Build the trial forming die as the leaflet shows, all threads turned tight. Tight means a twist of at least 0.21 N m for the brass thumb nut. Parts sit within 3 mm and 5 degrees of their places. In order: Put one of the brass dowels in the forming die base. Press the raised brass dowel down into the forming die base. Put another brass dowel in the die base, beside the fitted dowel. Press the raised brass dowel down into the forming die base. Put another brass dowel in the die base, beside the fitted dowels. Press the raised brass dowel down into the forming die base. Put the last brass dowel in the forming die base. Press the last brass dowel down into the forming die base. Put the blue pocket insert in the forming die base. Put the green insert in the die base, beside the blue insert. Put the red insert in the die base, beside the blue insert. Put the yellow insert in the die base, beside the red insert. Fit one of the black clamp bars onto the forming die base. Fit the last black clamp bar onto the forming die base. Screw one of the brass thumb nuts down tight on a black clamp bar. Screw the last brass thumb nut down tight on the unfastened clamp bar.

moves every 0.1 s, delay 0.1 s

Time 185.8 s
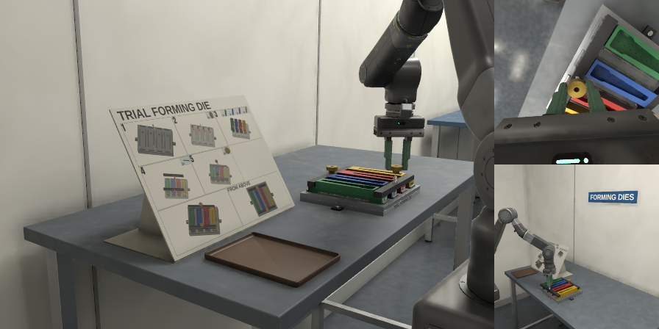C512 R592568556500600500400500505029e587452483

R499503498
R500505499
R500506499
R500505498
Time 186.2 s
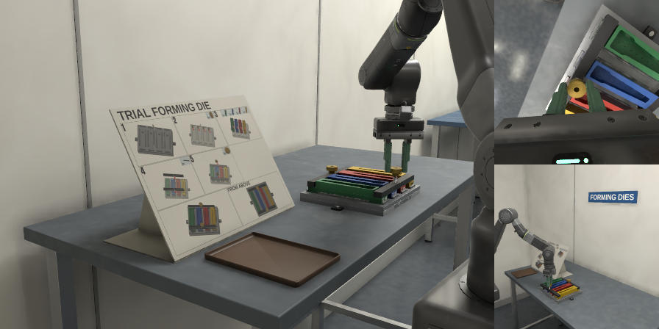C512 R591570556500600500400500505029e587452484

R501506499
R500505499
hold
hold
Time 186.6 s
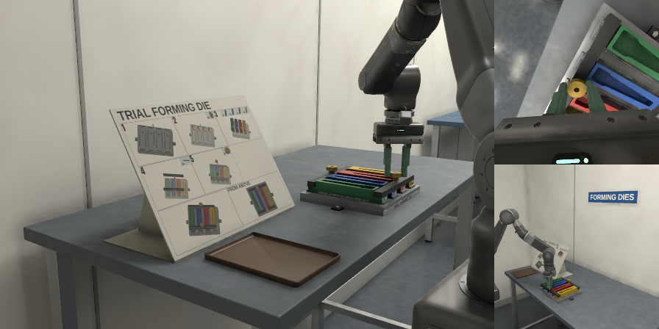C512 R591573556500600500400500505029e587453486

R501500499500523500500
R501500499500546500500
R501500499500556500500
R501500499500557500500
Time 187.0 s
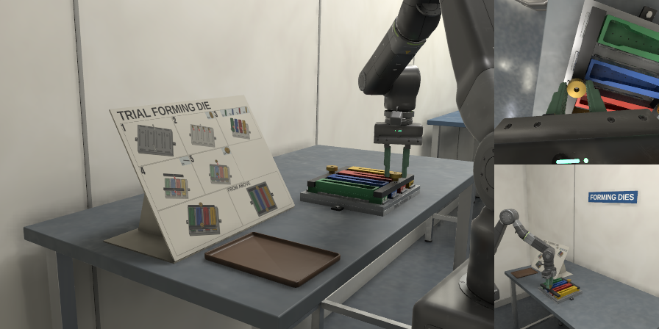C512 R591573556500600500411500546029e587453486

R501500499500557500500
R501500499500556500500
R501500499500556500500
R501500499500557500500
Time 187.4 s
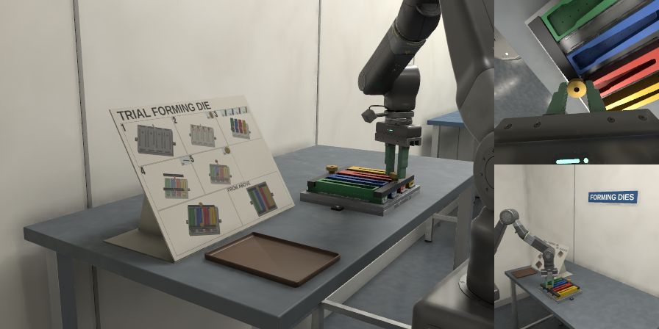C512 R591573556500600500464500593029e587453486

R501500499500557500500
R501500499501557500500
R501500499501557500500
R501500499500556500500
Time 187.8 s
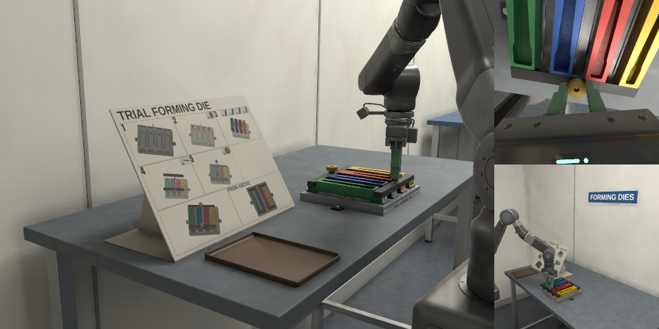C512 R591573556500600500545500589029e587453486

R501499499500556500500
R501499499501554500500
R501499499500541500500
R501499499500527500500
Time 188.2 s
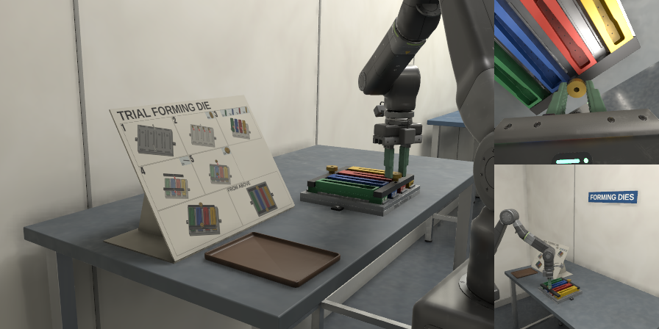C512 R591573556500600500598500521029e587454486

R501499499501521500500
R501499499501520500500
R501499499500519500500
R501499499500521500500
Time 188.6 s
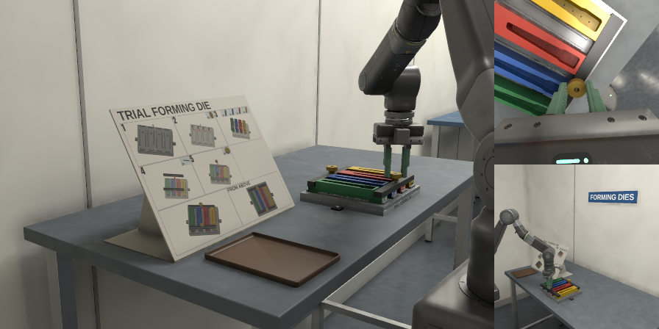C512 R591573556500600500599500489029e587454486

R501499499500534500500
R501499499500548500500
R501499499500555500500
R501499499500554500500
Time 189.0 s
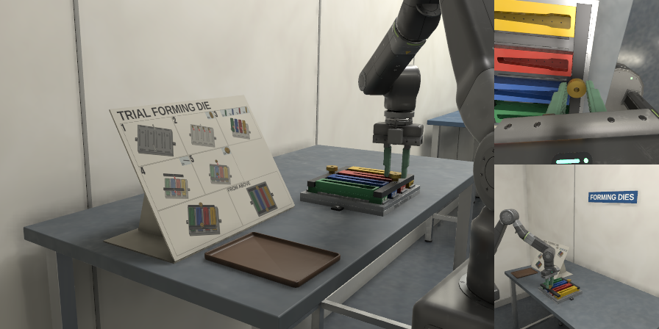C512 R591573556500600500578500438029e587454486

R501499499500541500500
R501499499500527500500
R501499499500521499500
R501499499500519499500
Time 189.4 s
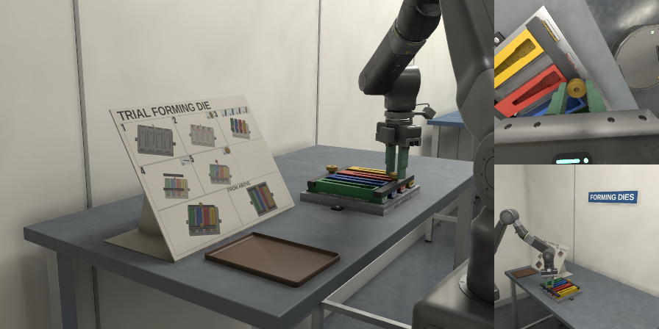C512 R591573556500600500535500406029e587454486

R501499499500519500500
R501499499500521500500
R501499499500534500500
R500499499500548500500
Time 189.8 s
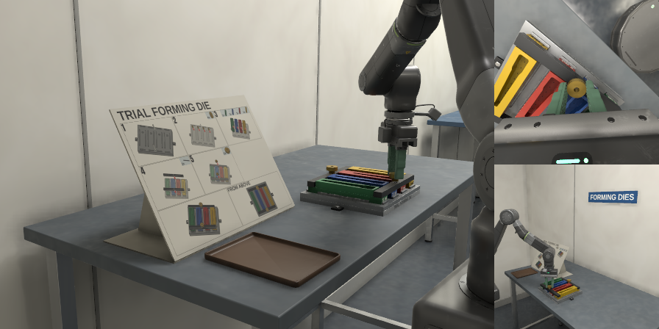C512 R591573556500600500504500400029e587454486

R500499499500555500500
R501499499500556500500
R501499499500556500500
R501499499500552500510
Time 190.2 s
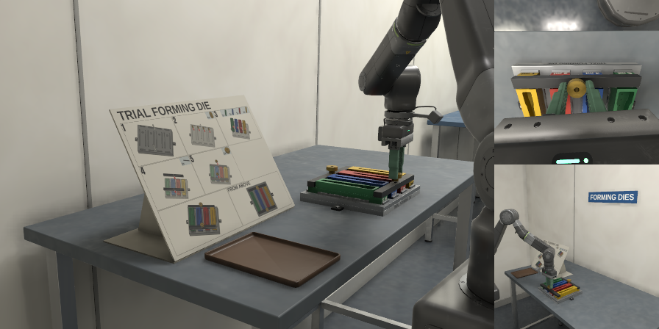C512 R591573556500600500438500421029e587454486

R501499499500534500509
R501499499500514500500
hold
hold
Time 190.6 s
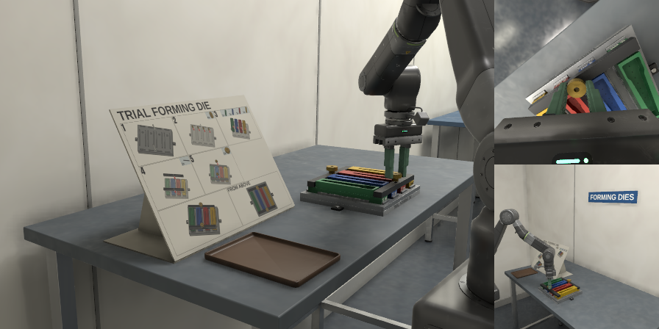C512 R592573556500600500407500462039e587454486

R500499499500500500500
hold
hold
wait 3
R499498497
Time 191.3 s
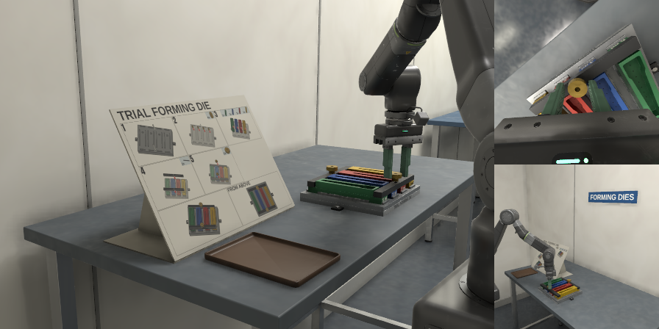C512 R592573556500600500407500462038e587454486

hold
hold
hold
R500500499500477500500
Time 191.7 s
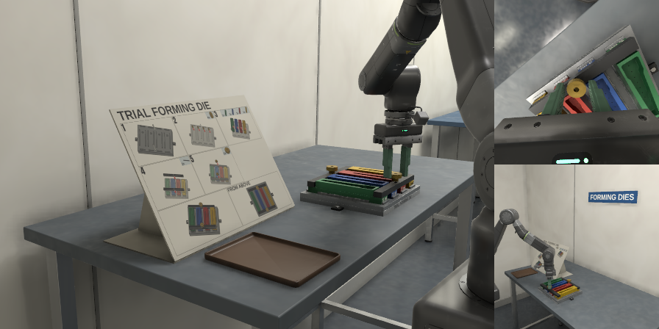C512 R591573555500600500407500462038e587453485

R500499499500454500500
R500499498500445500500
R500499498500444500500
R500499499500444500500
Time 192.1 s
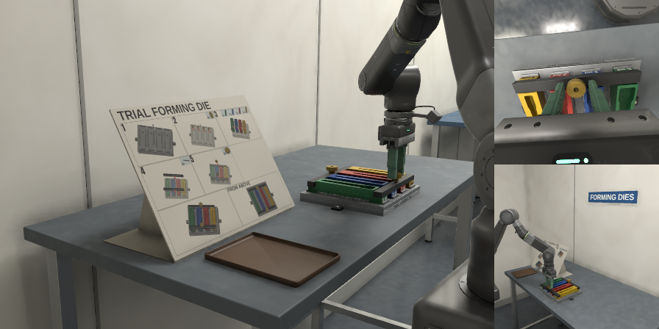C512 R591573555500600500458500409038e587453485

R500499499500444500500
R500499499500444500500
R500499499500444500500
R500499499500444500500
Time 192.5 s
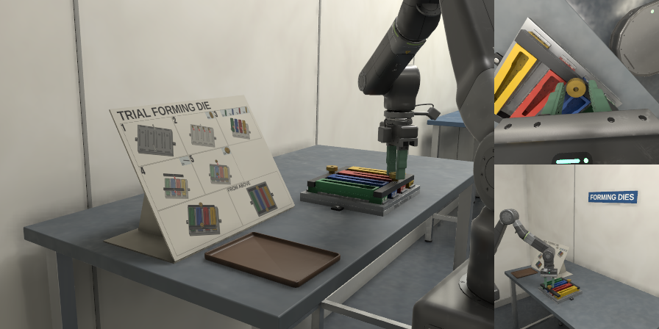C512 R591573555500600500529500404038e587453485

R500499498500444500500
R500499498500445500500
R500499499500445500500
R500499499500444500500
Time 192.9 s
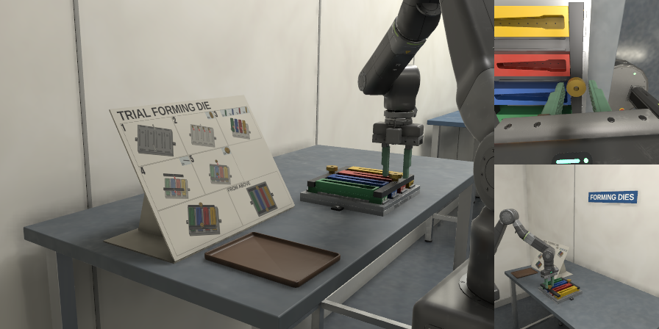C512 R591573555500600500590500457038e587453485

R500499499500444500500
R500499498500444500500
R500499498500444500500
R500499499500444500500
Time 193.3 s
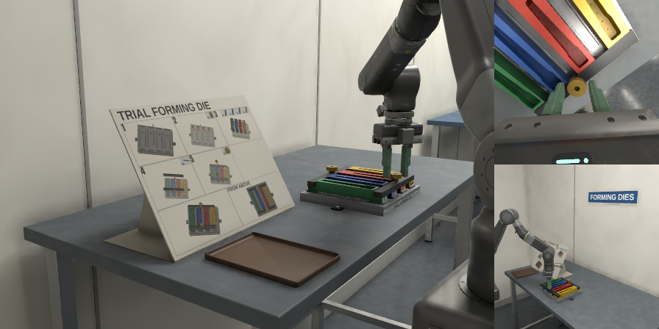C512 R591573555500600500588500547038e587453485

R501499499500444500500
R501499499500444500500
R500499499500445500500
R500499499500445500500
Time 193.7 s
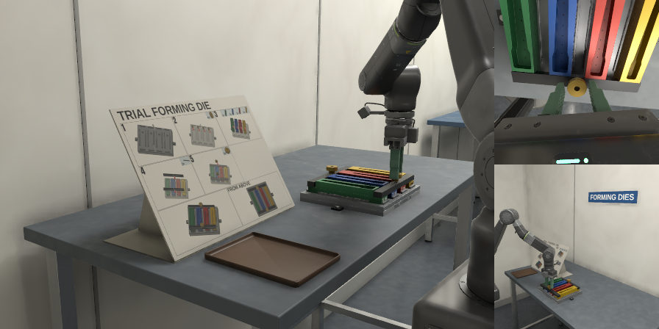C512 R591573555500600500525500597038e587453485

R500499498500444500500
R500499498501444500500
R500499499501444500500
R500499499500444500500
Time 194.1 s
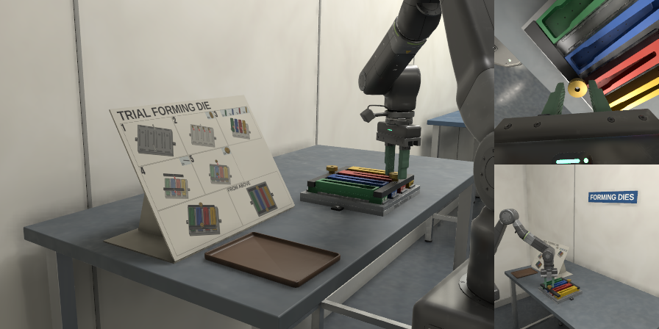C512 R591573555500600500445500583038e587453485

R500500499500444500500
R500499499500444500500
R500499498500448500462
R500499498500466500500
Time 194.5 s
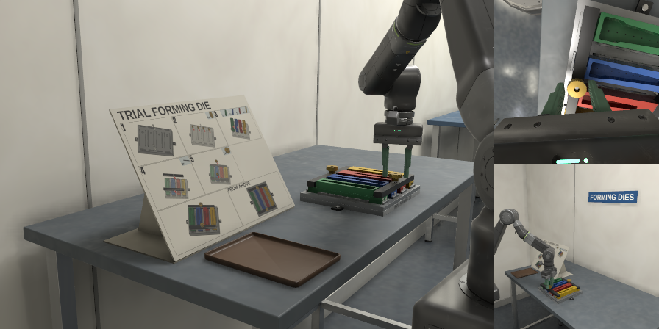C512 R591573555500600500403500526038e587453485

R500499499500486500500
hold
hold
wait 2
R500499499501523500500
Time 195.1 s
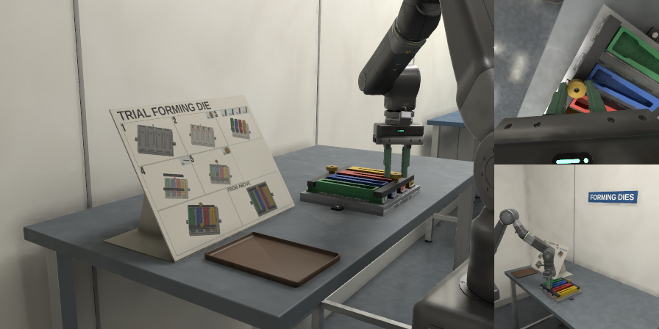C512 R591573555500600499400500505029e587453485

R500499499501546500500
R500499499500555500500
R500499499500556500500
R501499499500556500500
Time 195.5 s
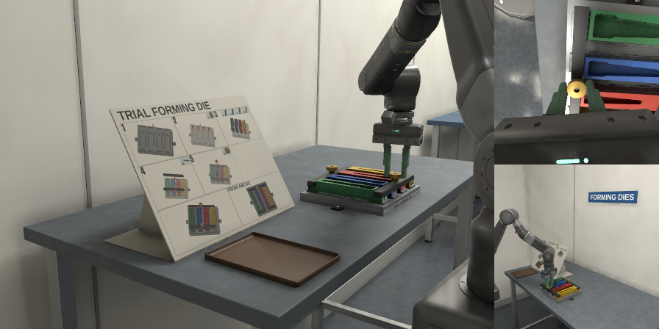C512 R591573555500600500423500564029e587453485

R501499499500556500500
R501499498500556500500
R501499498500556500500
R501499498500556500500
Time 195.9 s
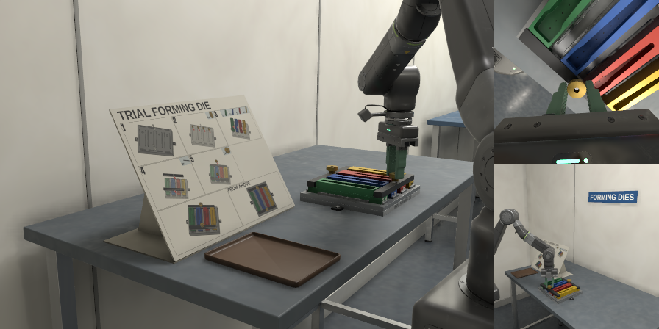C512 R591573555500600500485500599029e587453485

R501499498500556500500
R501499497500556500500
R501499497500556500500
R501499497500556500500
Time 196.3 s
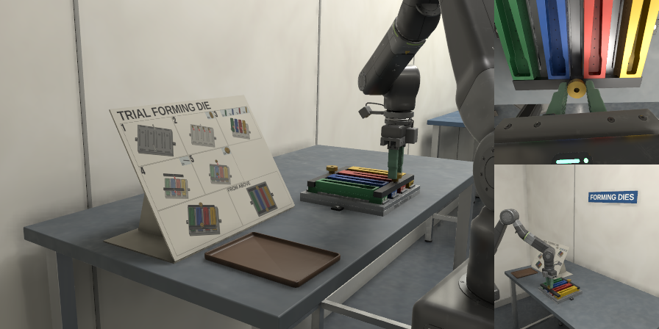C512 R591573556500600500571500571029e587453485

R501498497500556500500
R501498496500556500500
R501498496500556500500
R500498496499556500500
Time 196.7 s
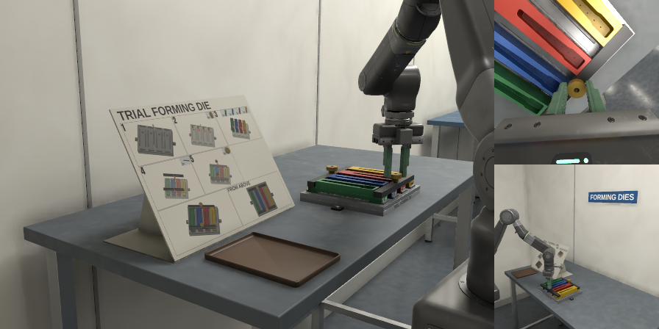C512 R591573556500600501600500495029e587453485

R500498496499556500500
R500498496499556500500
R499498496500556501500
R499498497500556501500
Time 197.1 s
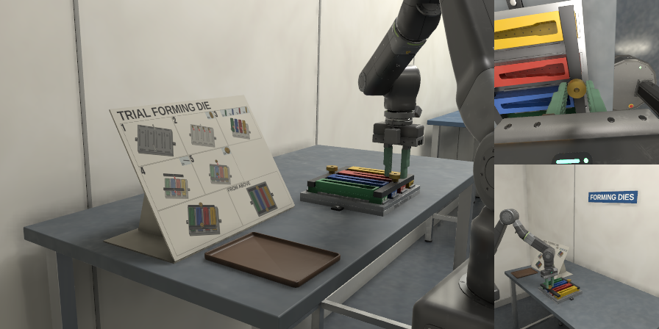C512 R592573556501600500563500423029e587453485

R499498497500555501500
R499498497500555501500
R499498497500556501500
R499498498500556501500
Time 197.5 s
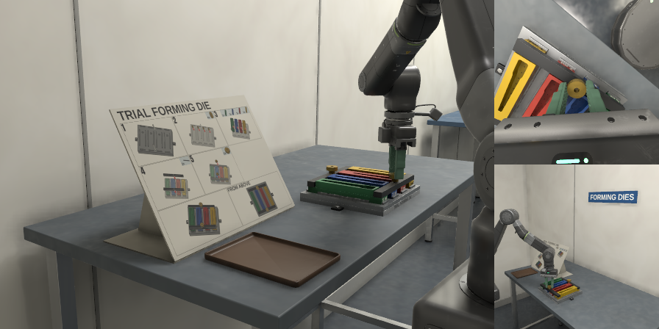C512 R592573555501600500486500401029e587453485

R499498498500556501500
R499498498501556500500
R499498498501552500510
R499498499500534501509
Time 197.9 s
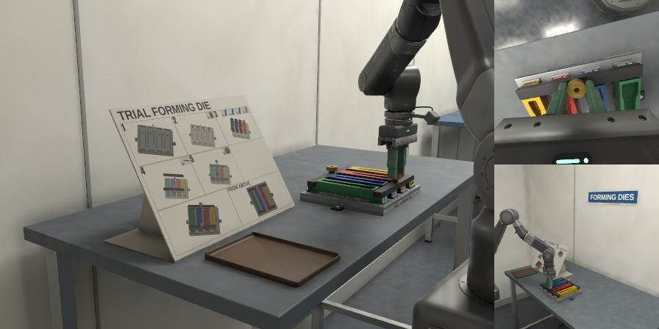C512 R592573555501600500423500436029e587453485

R499498499500514500500
R500498499501503500500
hold
hold
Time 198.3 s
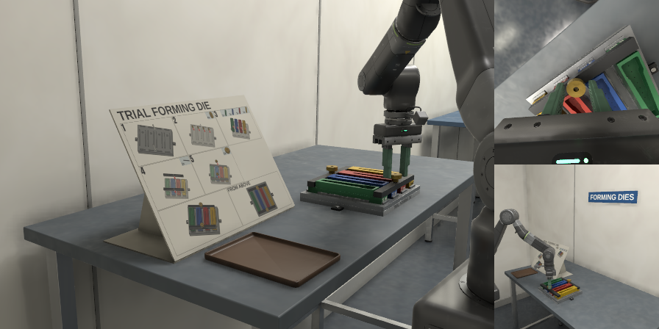C512 R591573555500600500407500462038e587453485

R500500498500500500500
hold
hold
hold
R500499499500477500500
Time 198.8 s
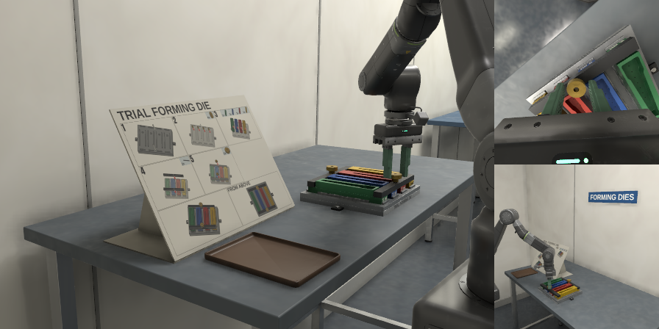C512 R591573555500600500407500463038e587453485

R500500499500454500500
R500500499500445500500
R500499498500444500500
R500499498500444500500
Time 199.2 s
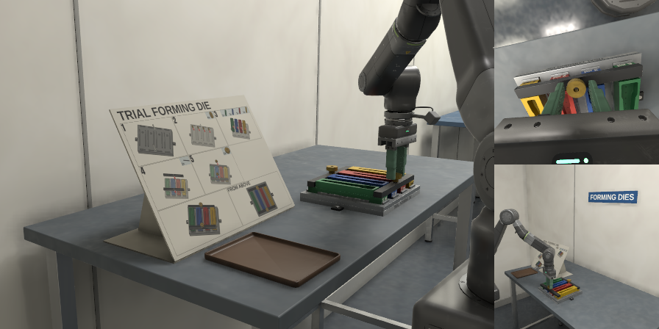C512 R591573555500600500440500420038e587453486

R500499499500444500500
R500499499500444500500
R500499499500444500500
R500499499500444500500
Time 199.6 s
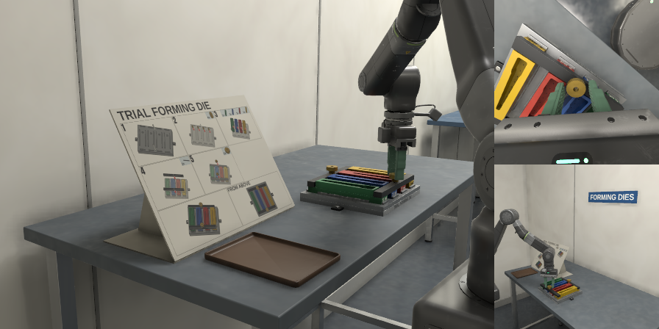C512 R591573555500600500529500404038e587453486

R500499499500444500500
R500499499500445500500
R500499498500445500500
R500499498500444500500
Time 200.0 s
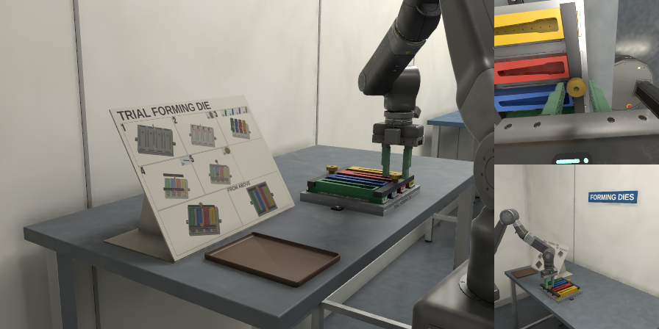C512 R591573555500600500585500448038e587453486

R500499499500444500500
R500499499500444500500
R500499499500444500500
R500499499500444500500
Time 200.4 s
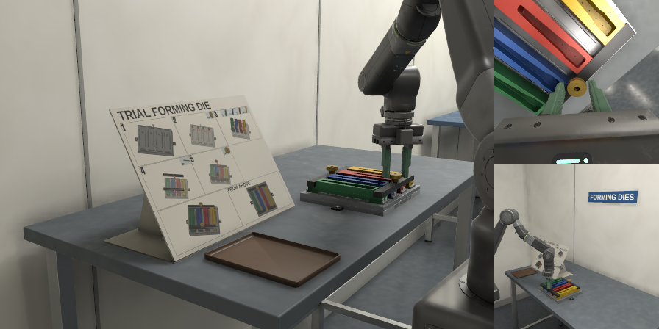C512 R591573555500600500593500538038e587453486

R500499499501444500500
R501499498501444500500
R501499498500445500500
R500499499500445500500
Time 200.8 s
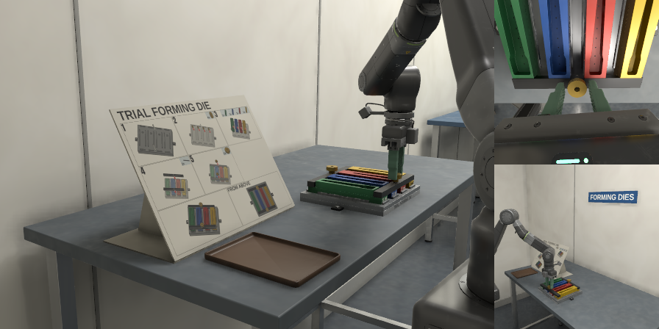C512 R591573555500600500534500594038e587453485

R500499499500444500500
R500499499500444499500
R500499499500444499500
R500499499500444500500
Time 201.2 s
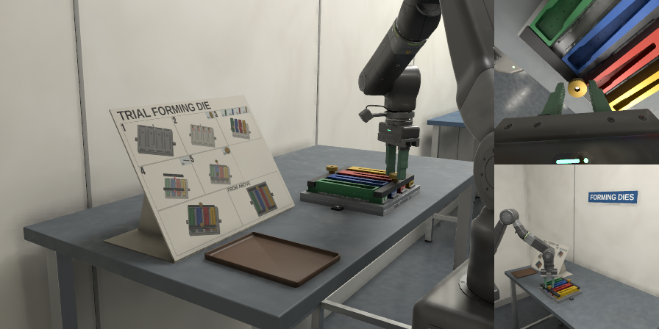C512 R591573555501600500454500589038e587454486

R500499498500444500500
R500499498500444500500
R500499499500448500462
R500499499500466500500
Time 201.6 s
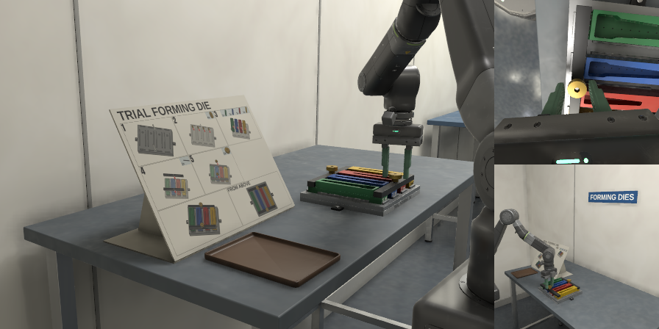C512 R591573555501600500403501526038e587453486

R500499499500486500500
hold
hold
hold
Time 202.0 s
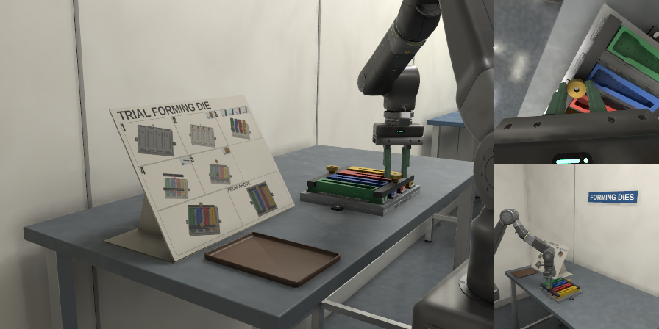C512 R591573555501600500400501505029e587453486

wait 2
R500499499501523500500
R500499499501546500500
R500499499500555501500
R500499499500556501500
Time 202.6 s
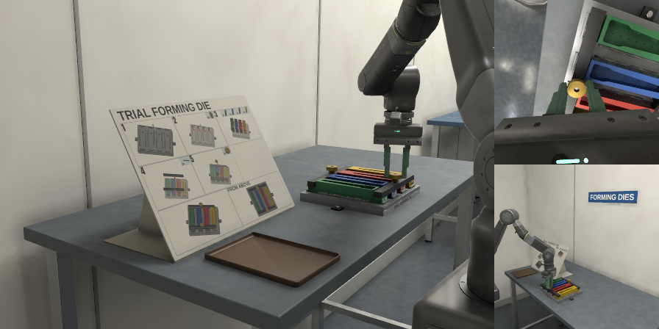C512 R591573555500600500411500546029e587454486

R500499498501556500500
R501499498501556500500
R501499498500556500500
R501499498500556500500
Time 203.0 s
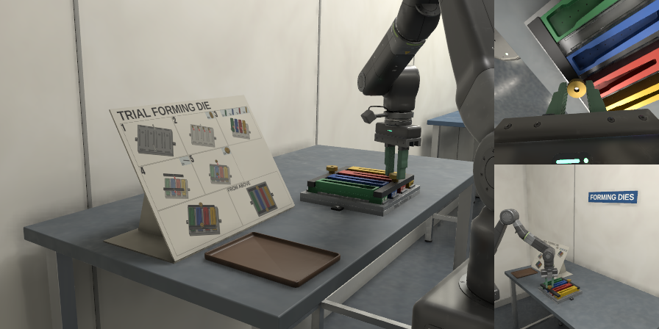C512 R591573555500600500475500597029e587453486

R501499498501556500500
R501499498501556500500
R501499497500556500500
R501499497500556500500
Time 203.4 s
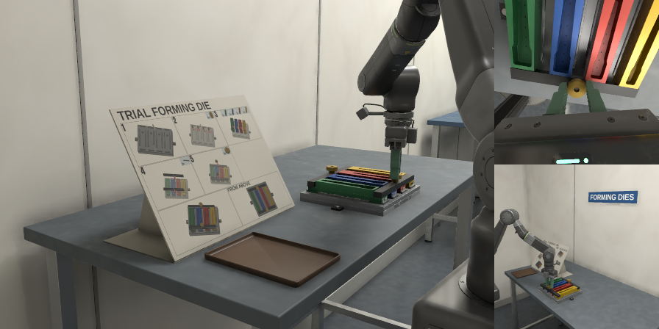C512 R591573556500600500555500584029e587454486

R501499497500556500500
R501499497500556500500
R501499497500556500500
R500499497500556500500
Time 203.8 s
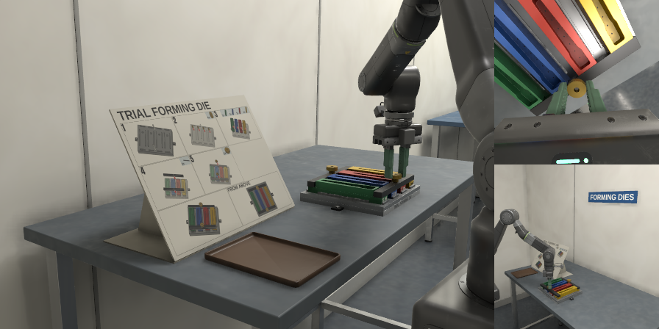C512 R591573556500600500599500516029e587454486

R500499497500556500500
R500499497500556500500
R500498497500556500500
R500498497500556500500
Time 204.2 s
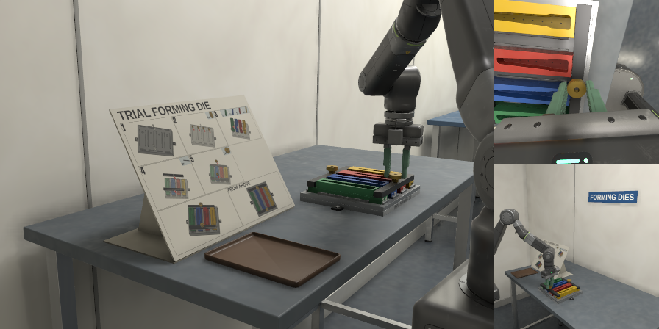C512 R591573556500600500584500446029e587454486

R500498497500556500500
R499498497500556500500
R499498497500556500500
R499498497500556500500
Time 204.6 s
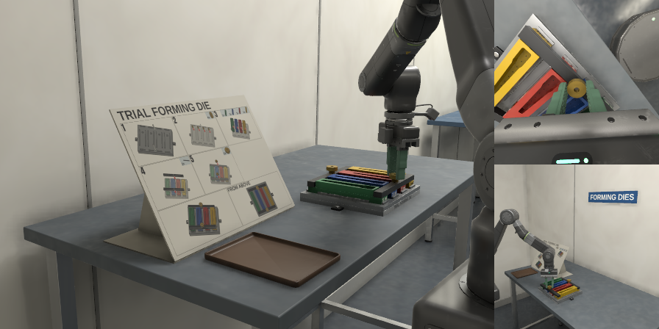C512 R592573556500600500506500400029e587453486

R499498498500556500500
R499498498500556500500
R499498498500556500500
R499498498501552500510
